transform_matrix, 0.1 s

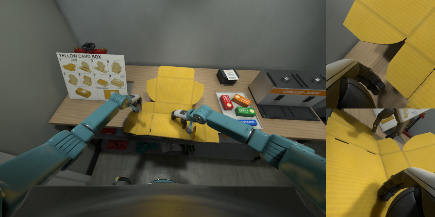R 477 -94 777, 0 1 -100, 72 69 1, 66, tips 15 6 124, 21 88 125, 4 87 125. L 589 167 788, 4 -1 -100, -97 25 -5, 52, tips 15 -14 124, 21 -81 125, 4 -80 125. Base. Head 0 54. Camera 114 0 1430, 58 0 -81, 0 -100 0
right matrix: -0.689 0.725 0.004 0.477 0.725 0.689 0.005 -0.094 0.001 0.006 -1.000 0.777; gripper: 0.066; thumb: 0.015 0.006 0.124; index: 0.021 0.088 0.125; middle: 0.004 0.087 0.125
left matrix: -0.252 -0.967 0.044 0.589 -0.968 0.251 -0.014 0.167 0.003 -0.046 -0.999 0.788; gripper: 0.052; thumb: 0.015 -0.014 0.124; index: 0.021 -0.081 0.125; middle: 0.004 -0.080 0.125
base: 0.000 0.000 0.000
head: 0.000 0.950

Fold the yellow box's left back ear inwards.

right matrix: -0.688 0.725 -0.011 0.474 0.725 0.688 -0.008 -0.096 0.002 -0.013 -1.000 0.766; thumb: 0.015 0.009 0.124; index: 0.021 0.089 0.125; middle: 0.004 0.091 0.126
left matrix: -0.252 -0.966 0.052 0.581 -0.968 0.251 -0.015 0.145 0.001 -0.054 -0.999 0.786
